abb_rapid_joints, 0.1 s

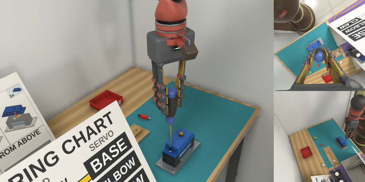R joints -10 3 34 105 0 38 43, 492 79 220, -1 0 -100, 55 84 -1, 32. Torso joints 269. Camera 238 565 613, 49 -68 -55, -83 -56 -5
MoveAbsJ [-9.6,2.8,33.5,105.4,0.0,38.4,42.8], vmax, fine, tool0;
g_MoveTo 31.9;
Set_torso [268.8];

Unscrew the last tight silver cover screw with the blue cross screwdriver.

MoveAbsJ [-9.3,2.9,33.4,105.2,0.3,38.7,71.4], vmax, fine, tool0;
g_MoveTo 22.5;
